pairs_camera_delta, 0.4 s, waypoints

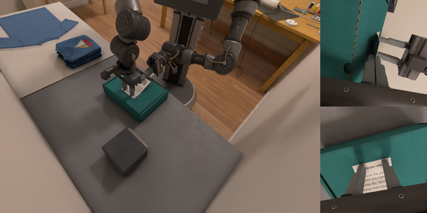R -137 -70 699, -10 56 82, -75 -58 31, 34. L -80 -129 738, -64 72 -25, -7 -39 -92, 0. Base. Camera 625, 10 -56 -82

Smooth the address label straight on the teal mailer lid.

R: position x=+0 y=+1 z=+2 | L: position x=+0 y=-1 z=-1 rotation rx=+0.0 ry=+0.1 rz=+0.0 grip=+17 | base forward=+0 left=+0 turn_left=+0.0
